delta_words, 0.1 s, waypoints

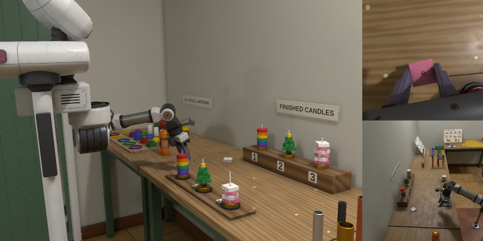R 5 412 1486, 31 93 20, 55 0 -84, 39. Base. Camera 483, -1 17 99, 100 3 0

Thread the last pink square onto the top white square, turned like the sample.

R right 33 up 18 near 49 cw 8 close 7 B500500500
